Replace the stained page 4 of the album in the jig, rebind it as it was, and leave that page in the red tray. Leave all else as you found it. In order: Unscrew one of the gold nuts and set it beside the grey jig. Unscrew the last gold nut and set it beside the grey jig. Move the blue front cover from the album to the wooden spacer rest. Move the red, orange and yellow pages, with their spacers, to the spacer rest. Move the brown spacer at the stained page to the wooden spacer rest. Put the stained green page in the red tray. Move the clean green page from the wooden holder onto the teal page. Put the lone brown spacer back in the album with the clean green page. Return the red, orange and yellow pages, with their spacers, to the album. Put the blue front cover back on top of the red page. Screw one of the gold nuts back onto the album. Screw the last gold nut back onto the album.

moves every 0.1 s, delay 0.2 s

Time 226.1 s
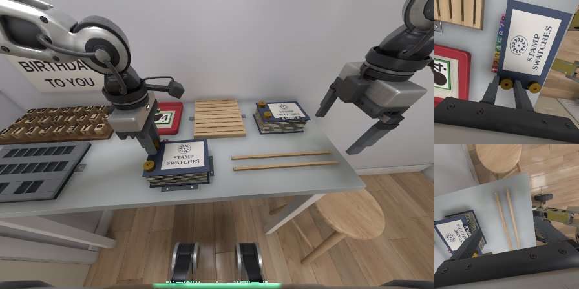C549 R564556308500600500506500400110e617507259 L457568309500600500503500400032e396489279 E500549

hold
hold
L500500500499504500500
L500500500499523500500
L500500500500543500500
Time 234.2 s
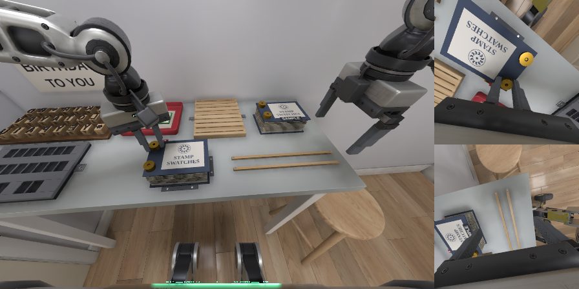C549 R564556308500600500506500400110e617507259 L457568309500600500401500487023e392496281 E500549

L500500500500555500500
L500500500500555500500e498506501
L500500500500554500500
L500500500500554500500
L500500500500555500500e498507502
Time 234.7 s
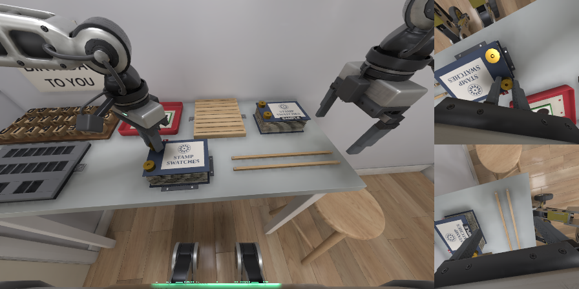C549 R564555308500600500506500400110e617507259 L457568309500600500437500578023e391501282 E500549

L500500500500555500500
L500500500500554500500
L499500500500554500500e498504500
L499500500500555500500
L500500500500555500500
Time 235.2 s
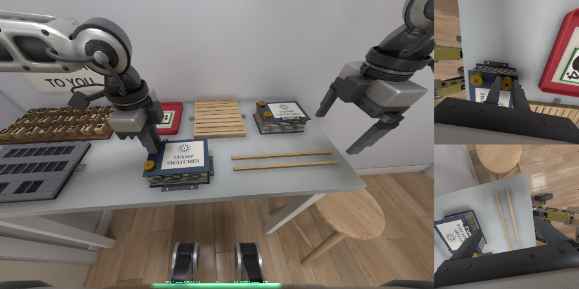C549 R564556308500600500506500400110e617507259 L457568309500600500524500597023e390504283 E500549

L500500500500554500500
L500500500500554500500e499505501
L500500500500555500500
L500500500500555500500e499502500
L500500500500555500500
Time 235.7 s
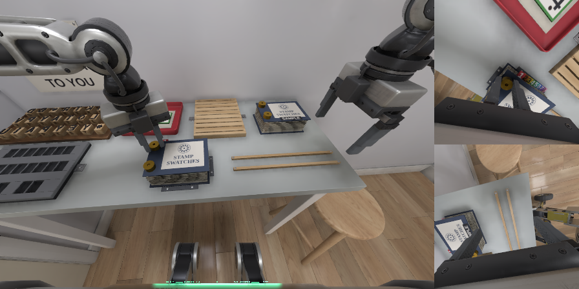C549 R564556308500600500506500400110e617507259 L457568309500600500596500529023e389508284 E500549

L500500500500555500500
L500500500500554500500
L500500500500554500500e500503501
L500500500500551500510
L500500500500532500509
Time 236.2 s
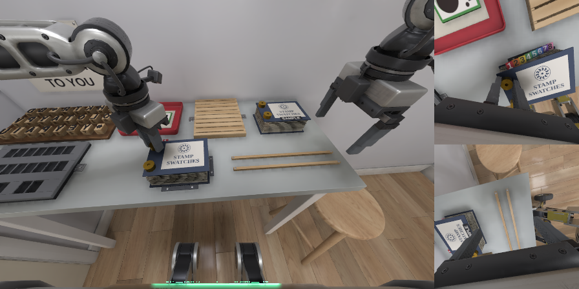C549 R564556308500600500506500400110e617507259 L457568309500600500568500426023e389510284 E500549

L500500500500511500500
hold
L500500500500500500500
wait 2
L500500500500477500500
L500500500500454500500e501495499
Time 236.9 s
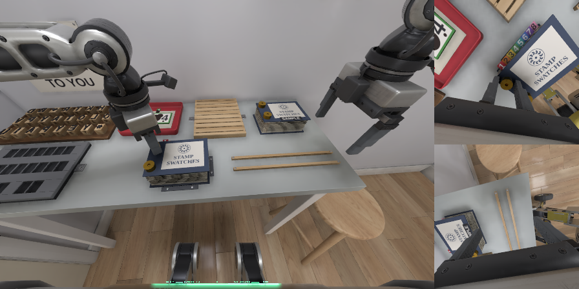C549 R564556308500600500506500400110e617507259 L457568309500600500556500417032e389511284 E500549

L500500500500446500500
L500500500500446500500
L500500500500446500500e501494499
L500500500500446500500
L500500500500445500500
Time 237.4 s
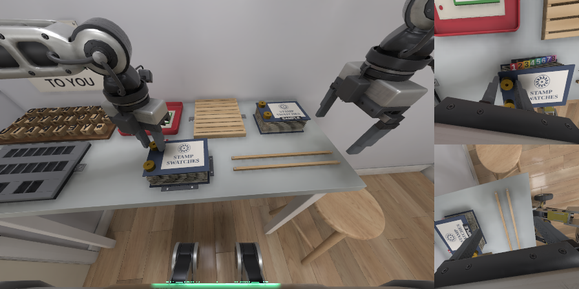C549 R564556308500600500506500400110e617507259 L457568309500600500600500493032e389509284 E500549

L500500500500445500500e501494499
L500500500500446500500
L500500500500446500500
L500500500500445500500e501493498
L500500500500445500500
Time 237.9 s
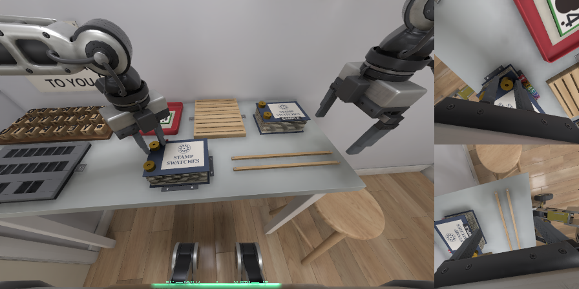C549 R564556308500600500506500400110e617507259 L457569309500600500549500587032e390506283 E500549

L500500500500446500500
L500500500500446500500e501493498
L500500500500446500500
L500500500501445500500
L500500500500445500500e502492498
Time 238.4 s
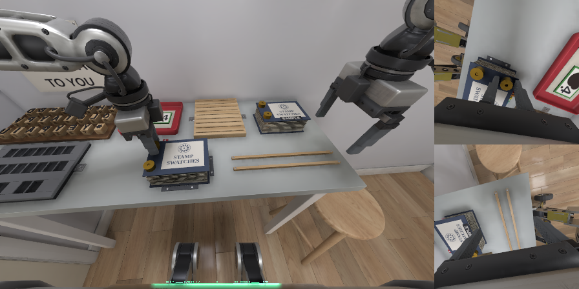C549 R564556308500600500506500400110e617507259 L456568309500600500460500592032e390502282 E500549

L500500500500446500500
L500499500500446500500
L500500500500446500500e503492498
L500500500500445500500
L500500500500445500500
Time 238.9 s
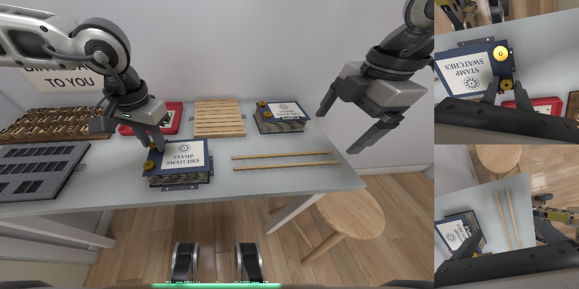C549 R564555308500600500506500400110e617507259 L457568309500600500401500513032e392498281 E500549

L500500500500446500500
L500500500500446500500e505489498
L500500500500446500500
L500500500500446500500
L500500500500445500500
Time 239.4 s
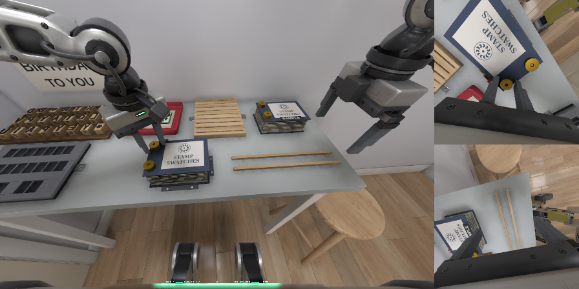C549 R564556308500600500506500400110e617507260 L457568309500600500446500416032e393494280 E500549

L500500499500449500480e506489497
L501500500500468500500
L500500500499493500500
L500500500500521500500
L500500500500543500500
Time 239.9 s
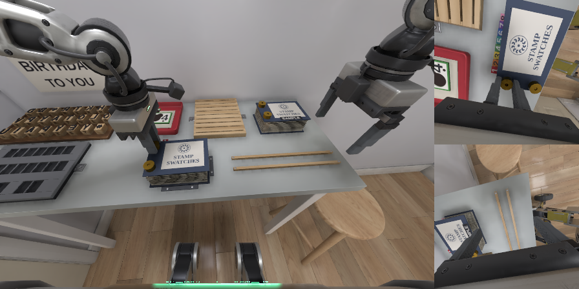C549 R564556308500600500506500400110e617507260 L457568309500600500500500400024e395490279 E500549

L500500500500553500500
L500500500500555500500e497508503
L500500500500555500500
L500500500500554500500
L500500500500554501500
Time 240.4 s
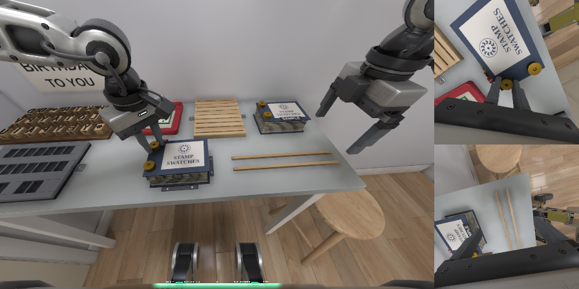C549 R564556308500600500506500400110e617507259 L457569309500600500414500448024e393495281 E500549

L500500500500555500500e498507502
L500500500500555500500
L500500500500554500500
L500500500500554500500
L500500500500555500500e499505501
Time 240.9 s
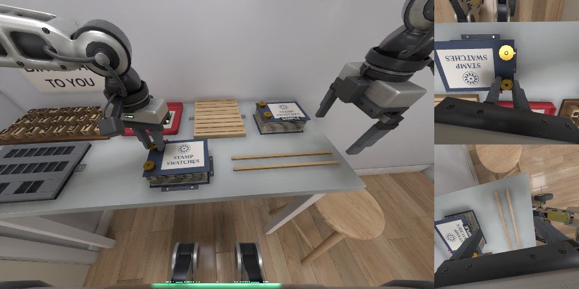C549 R564556308500600500506500400110e617507259 L457569309500600500407500537024e391500282 E500549

L500500500500555500500
L500500500500554500500
L499500500500554500500
L499500500500555500500e499505501
L499500500500555500500
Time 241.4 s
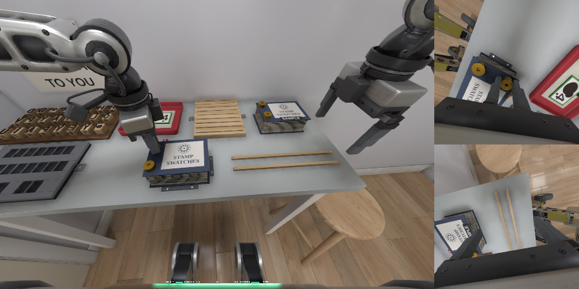C549 R564556308500600500506500400110e617507259 L457569309500600500484500599024e390504283 E500549

L499500500500554500500
L499500500500554500500e500504501
L500500500500555500500
L500500500500555500500
L500500500500555500500
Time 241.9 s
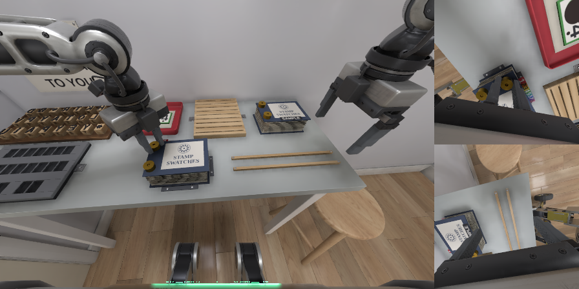C549 R564556308500600500506500400110e617507259 L457569309500600500576500565024e390507283 E500549

L500500500500554500500e498503500
L500500500500554500500
L500500500500555500500
L500500500500555500500e500504501
L500500500500555500500
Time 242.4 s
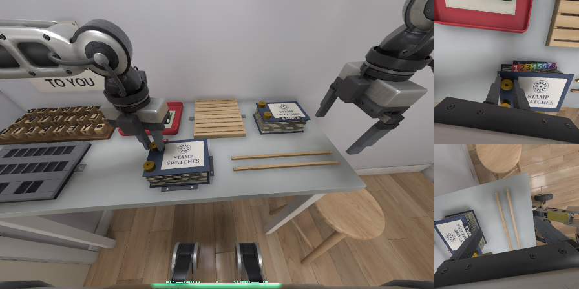C549 R564556308500600500506500400110e617507259 L457569309500600500591500458024e389510284 E500549

L500500500500551500510
L500500500500531500508
L500500500500511500500
hold
hold
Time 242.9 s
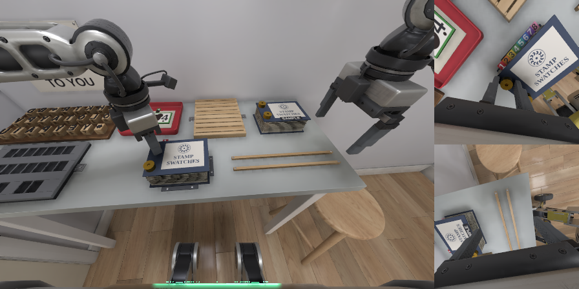C549 R564556308500600500506500400110e617507259 L457569309500600500552500415032e389512284 E500549

hold
L500500500500477500500e500495499
L500500500500454500500
L500500500500446500500
L500500500500446500500e501495499
L500500500500446500500
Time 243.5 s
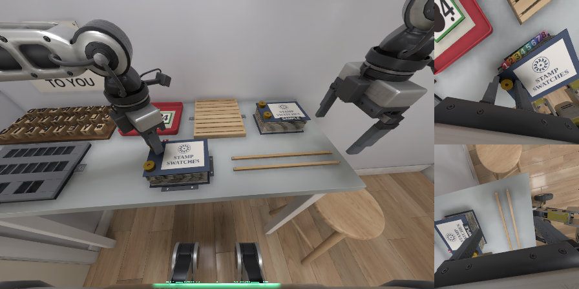C549 R564556308500600500506500400110e617507260 L457569309500600500583500445032e389510284 E500549

L500500500500445500500
L500500500500445500500e500493498
L500500500500446500500
L500500500500446500500
L500500500500445500500e501494499
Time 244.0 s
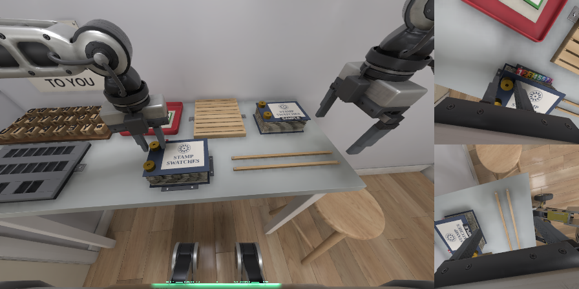C549 R564556308500600500506500400110e617507259 L457569309500600500590500543032e390507283 E500549

L500500500500445500500
L500500500500446500500
L500500500501446500500e501493498
L500500500501446500500
L500500500500446500500
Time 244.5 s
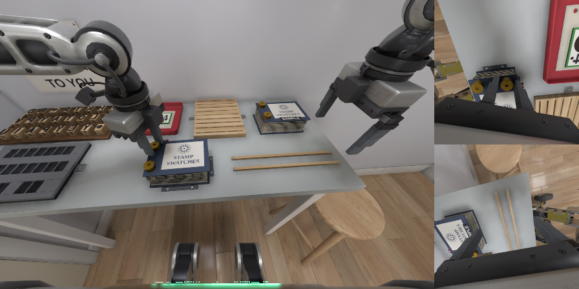C549 R564556308500600500506500400110e617507259 L456569309500600500510500600032e390504283 E500549

L500500500500445500500e502493498
L500500500500445500500
L500500500500446500500
L500500500500446500500e503491499
L500500500500445500500
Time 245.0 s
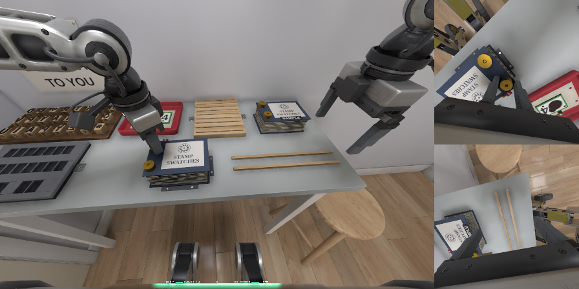C549 R564555308500600500506500400110e617507259 L456569309500600500420500560032e391501282 E500549

L500499500500445500500
L500500500500446500500e503492498
L501500500500446500500
L500500500500445500500
L500500500500445500500e504490497
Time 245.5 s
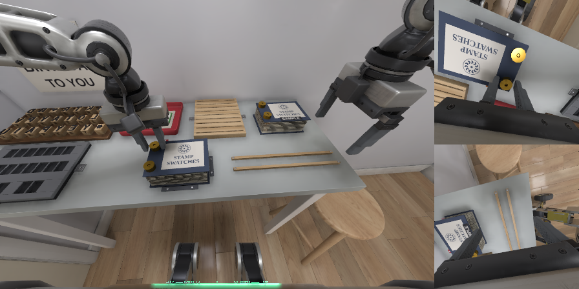C549 R564556308500600500506500400110e617507259 L457569309500600500412500453032e392496281 E500549

L500500500500446500500
L500500500500446500500
L500500500500449500500
L500500500500468500500
hold
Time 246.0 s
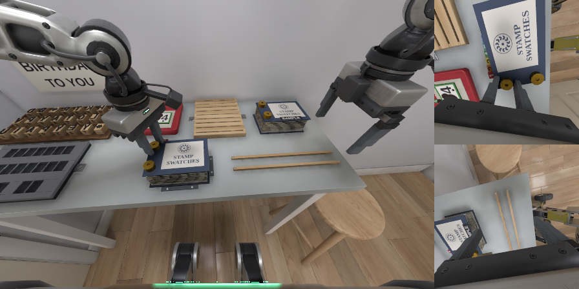C549 R564556308500600500506500400110e617507259 L457569309500600500484500401032e394492280 E500549

hold
L500500500500500500481
hold
hold
hold
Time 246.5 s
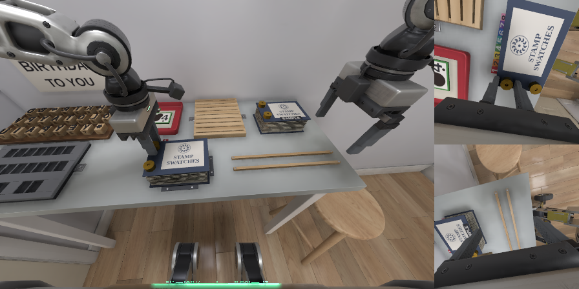C549 R564556308500600500506500400110e617507259 L457569309500600500503500400023e395491280 E500549

L500500500500504500500
L500500500500523500500e500501501
L500500500500543500500
L500500500500553500500
L500500500500555500500
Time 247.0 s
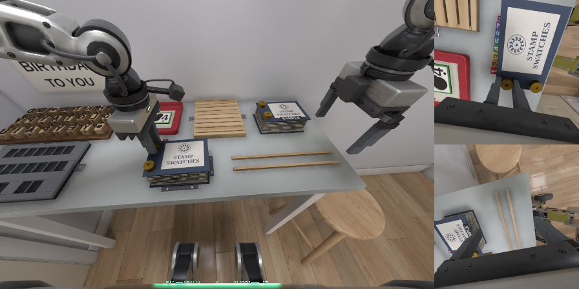C549 R564556308500600500506500400110e617507259 L457569309500600500479500402023e394492280 E500549

L500500500500554500500
L500500500500554500500e499506502
L500500500500555500500
L500500500500555500500
L500500500500554500500
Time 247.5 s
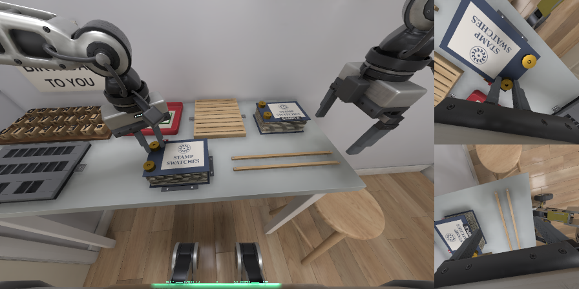C549 R564556308500600500506500400110e617507259 L457569309500600500403500477023e392497281 E500549

L500500500500554500500e498506501
L500500500500555500500
L500500500500555500500
L500500500500554500500e498505501
L499500500500554500500
